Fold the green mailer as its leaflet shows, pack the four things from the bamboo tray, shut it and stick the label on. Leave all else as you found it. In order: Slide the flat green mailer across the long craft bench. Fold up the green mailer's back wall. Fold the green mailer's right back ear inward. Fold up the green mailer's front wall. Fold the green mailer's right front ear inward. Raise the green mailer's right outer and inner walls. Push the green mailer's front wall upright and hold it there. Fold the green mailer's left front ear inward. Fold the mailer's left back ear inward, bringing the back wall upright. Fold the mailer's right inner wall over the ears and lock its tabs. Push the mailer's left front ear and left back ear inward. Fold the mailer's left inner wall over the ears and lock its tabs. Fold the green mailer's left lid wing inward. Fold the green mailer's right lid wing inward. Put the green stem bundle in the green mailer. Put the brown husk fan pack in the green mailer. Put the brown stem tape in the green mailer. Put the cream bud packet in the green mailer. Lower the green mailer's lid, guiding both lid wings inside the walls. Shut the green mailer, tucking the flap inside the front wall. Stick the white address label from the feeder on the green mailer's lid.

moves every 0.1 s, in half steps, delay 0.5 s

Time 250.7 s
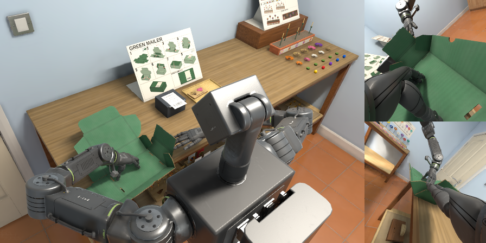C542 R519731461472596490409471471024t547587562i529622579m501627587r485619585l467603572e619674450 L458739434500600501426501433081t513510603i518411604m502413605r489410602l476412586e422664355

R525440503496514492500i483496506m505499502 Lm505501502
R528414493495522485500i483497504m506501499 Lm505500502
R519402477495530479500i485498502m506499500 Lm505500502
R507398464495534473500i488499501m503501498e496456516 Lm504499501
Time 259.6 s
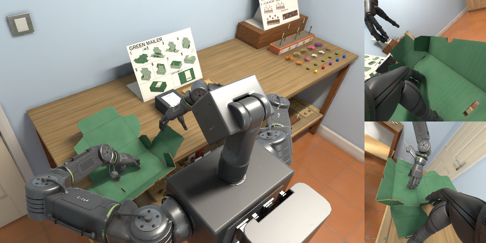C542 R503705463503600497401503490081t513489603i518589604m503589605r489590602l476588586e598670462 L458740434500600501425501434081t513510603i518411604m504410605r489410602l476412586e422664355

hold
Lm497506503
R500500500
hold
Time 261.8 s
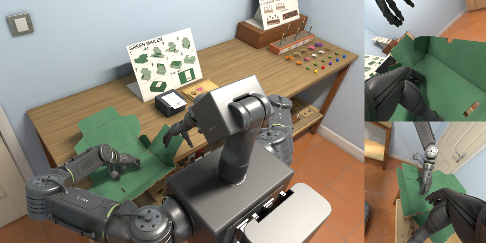C542 R508704442508599491401509506081t513489603i518589604m503589605r489590602l476588586e600670461 L458740434500600501425501434081t513510603i518411604m503410605r489410602l476412586e422664355

R479574482
R490578492501502503500 Lm497506503
R494570500
R493554508
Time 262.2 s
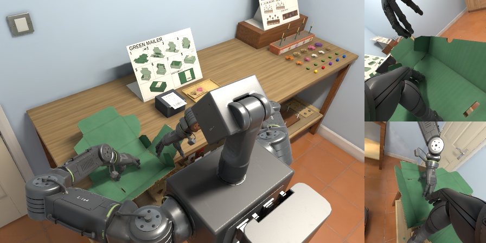C542 R500715436508599490401509512081t513489603i518589604m503589605r489590602l476588586e590677462 L458740434500600501425501434081t513510603i518411604m503410605r489410602l476412586e422664355

R482530519
R470508529
R454482545500500500500
R447466553499500497500 Lm497506501
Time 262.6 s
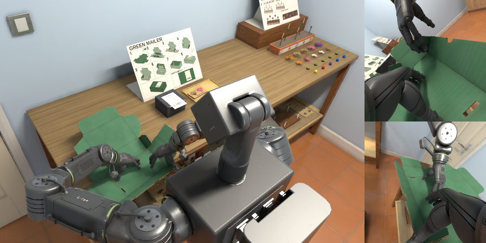C542 R494727432508599490402509515081t513489603i518589604m503589605r489590602l476588586e584685460 L458740434500600501425501434081t513510603i518411604m503410605r489410602l476412586e422664355

R456476544498500489500t496507503
R475494523496498477500t495510504e446478512
R492510505495496468500t495510503e445474512
R499516497496496464500t495510503e442466513
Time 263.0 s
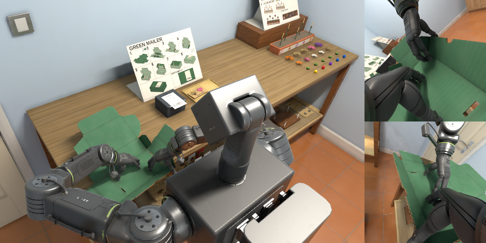C542 R492734434507599490402509516081t514487602i518589604m503589605r489590602l476588586e583688458 L458739434501600501425501434081t513510603i518411604m503410606r489410602l476412586e422664355

R501520496494496464500t496510503e441464510 Lm499506502
R499522497495496466500t497511503e442464508 L497510497494496504500
R498526499495498473500t497511503e450474503 L497494490497488503500
R498528499497498480500e464484500 L496478482497478501500
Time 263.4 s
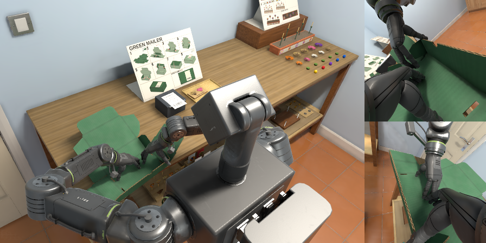C542 R485730441513598489402515516081t515485602i518589604m503589605r489590602l476588586e575685460 L458740434500600501425501434081t513510603i518411604m502410605r489410602l476412586e422664355

R500524500t498514504e479492499 L485470465501470498500
Rt498517505e494502498 L475470446506466496500m501500500
Rt498519505m500502500 L461476426508462495500m502496499
Rt499520506 L451480414511460493500m502495498
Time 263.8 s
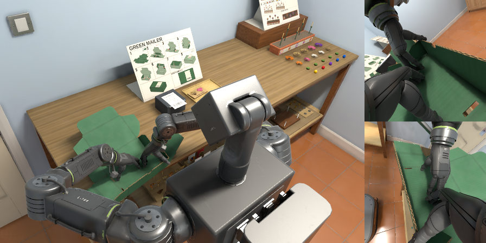C542 R486732440534593486407536513081t512486602i518589604m503589605r489590602l476588586e565679462 L458739434500600501425501433081t513510603i518411604m502410605r489410602l476412586e422664355

Rt499521506 L447482406512458491500e481486367
Rt499522506m500502501 L448482404512458490500e491504356
Rt499525507m500503501 L457486408514460490500m500499500
R504518499t499526507 L471490411516462491500
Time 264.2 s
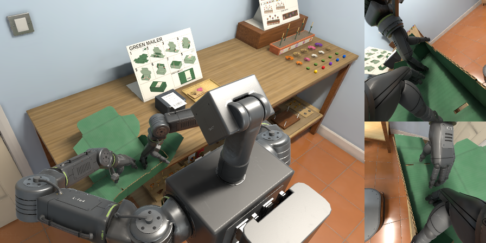C542 R485734441542590485411544512081t512482600i518589604m503588605r489590602l476588586e560676463 L455735427501600503439503421081t513510603i518411604m502415607r489410602l476412586e418656345

Rt499526507 L486496412522464491500
Rt500527507m500503501 L496498418524466492500
L501500441518476496500
Rt500527506m500504500
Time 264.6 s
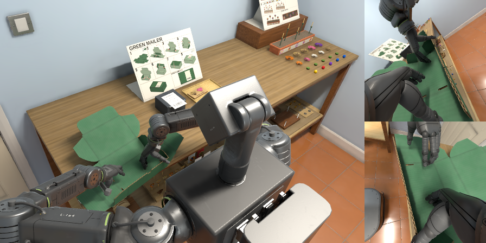C542 R485734441542590485411544512081t512482600i518589604m503588605r489590602l476588586e560676463 L446732411504599511460512409081t513510603i518411604m504411605r489410602l476412586e415655321

Rt500527506
hold
L499502502
Rt500517503
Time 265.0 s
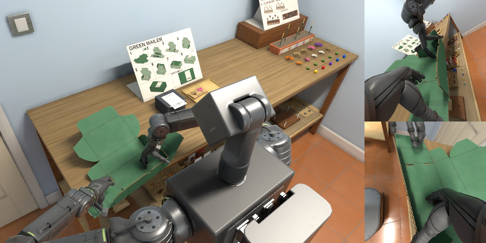C542 R485734441542590485411544512081t512483601i518589604m503589606r489590602l476588586e560676463 L443731397505597525481526405081t513510603i518411604m504410605r489410602l476412586e421661298

Rt499515502m500506500
Rt499513502
Rt498512502
Rt497510501
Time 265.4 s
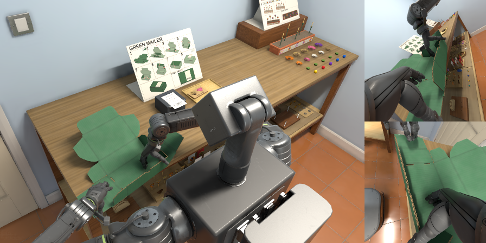C542 R485734441542590486411543512081t512495604i518589604m503588605r489590602l476588586e560676463 L443731395504596528484528405081t513510603i518411604m504410605r489410602l476412586e422662297

Rt497509501m501506500
Rt497509501
Rt497507501m501507500
Rt497506501 L499512504498500499500
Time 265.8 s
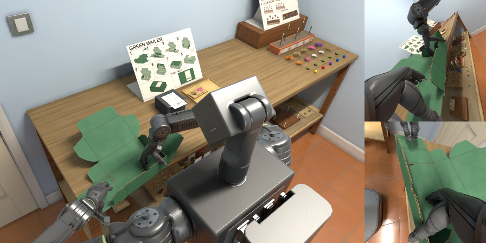C542 R485734440540591486410542512079t514497605i518589604m503588605r489590602l476588586e561676463 L443731394504596528484528405081t513510603i518411604m504410605r489410602l476412586e422662296

Rt497505501m501508500 L498530506496498501500
Rt497505501 L497544508491496501500
Rt497505501m501509499 L497550508491494501500
R504518499496502494500t497505501m501510499 L491540512
R505518498496506494500t497505501e492496499 L482524515496500501500
R503518497496510494500t497505501m501511499e491490501 L475508521
R503516497496510492500t497504501m501512499e489486502 L473502522500504500500
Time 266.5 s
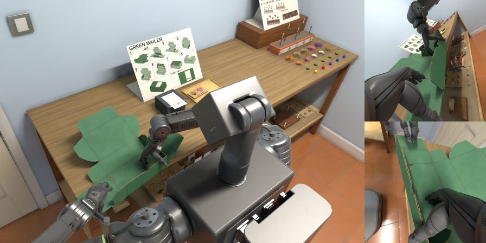C542 R485734441540591486410541512081t513495605i518589604m503587605r489590602l476588586e561676463 L443734395504596526485527405081t513510603i518411604m504410605r489410602l476412586e421664298

R504516495496512492500e491492501 L472500524500504500500
R504518495496512494500m501513498e491492501 L472498524500504500500
Rt500504501 L478488513495508502500
L490472498488512504500t497498501
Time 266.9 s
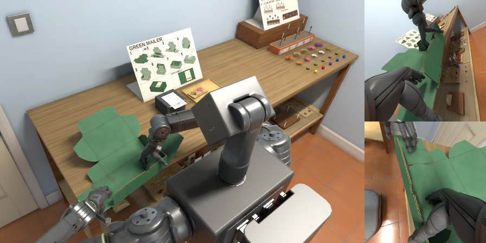C542 R485734440539591486410541513081t513493604i518589604m503587605r489590602l476588586e561676463 L442740396503597523486523404081t513510603i518411604m504410605r489410602l476412586e421666301

R508518496t501502500e494504498 L495462485482516502500e486406538
R508518496496500492500m501512499e494504498 L489462479480518501500t496498500e491402537
Rt500501500 L480466478482516502500t497498500e498428518
L474466478482518502500t499500500
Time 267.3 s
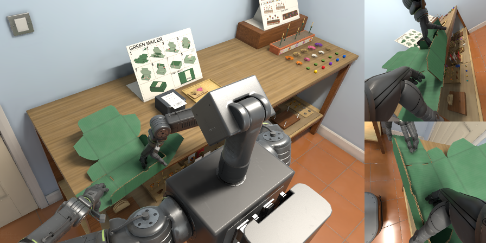C542 R484734440538591483411541520081t510492604i518589604m503589605r489590602l476588586e560673464 L437740400504597522484523404081t515512603i518411604m504410605r489410602l476412586e419664306

Rt500500499 L474460473478524501500t501501500
L472456471477528500500e507514464
Rt500500499 L480466478483522500500
hold
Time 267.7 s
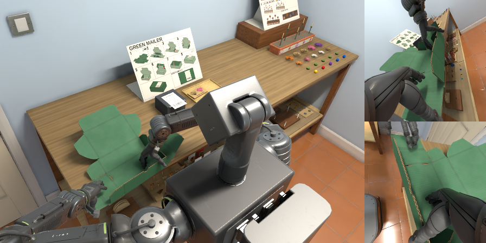C542 R484734440537591482411541521081t512494604i518589604m503589605r489590602l476588586e560672464 L435734398505599513475514404081t512510603i518411604m504410605r489410602l476412586e416648312

Rt499502501m502513499
Rm502513498 L500500500498500499500
Rt498502501 L502500501
Rt498502500
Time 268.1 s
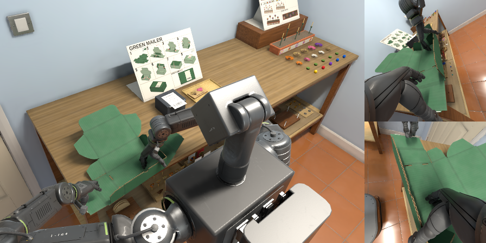C542 R484734440537591482411541522081t514493603i518589604m503589605r489590602l476588586e560672464 L430728393504600501462503407081t512511603i518411604m504410605r489410602l476412586e417648307

Rm503513498
Rt498502500 Lt508496502i500497499m500499500
Lt532477501i501490495m500491499r500496499l500499500
Rt497501500 Lt549451489i503478486m500483496r498486494l497496498
Lt540430471i504472479m500468485r497481490l494492494
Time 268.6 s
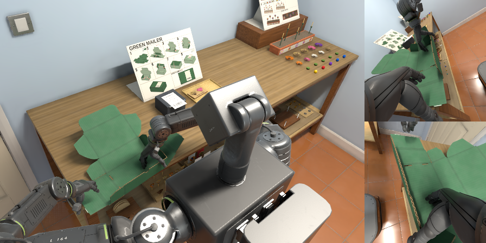C542 R484734440537591482411541522081t514492603i518589604m503590605r489590602l476588586e560672464 L429726392505600498460500409081t512511603i518411604m504410605r489410602l476412586e418649307

Lt507426461i503480484m500474486r497479487l491486488
Lt485447469i502489490m500482486l493487488
Lm500492492r498488490
Lt490492496i501497497r499493493
Lt495497499i500500499l499499498
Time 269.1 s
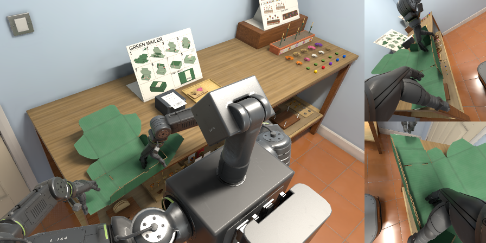C542 R484734440537591482411541522081t514493603i518589604m503589605r489590602l476588586e560672464 L429726392505600498460500409070t555479600i520397597m503397603r488401599l475411585e418649307

Li500500499
Li500498497r500501500
Rm503514498 Lr500501500l500500499
Lt500499499r500497496
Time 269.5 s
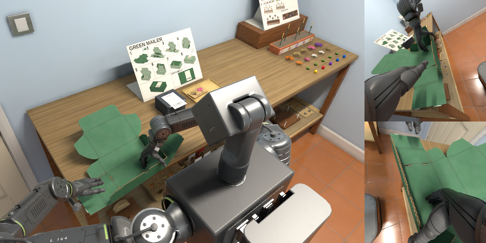C542 R484734440537591482411541522081t513493603i518589604m503589605r489590602l476588586e560672464 L429726392505600498460500409025t550415564i522382584m503372587r485380585l467398573e418649307

Ll500500499
Lt501500499
Rm503514497 Lt499500500l499498497
hold
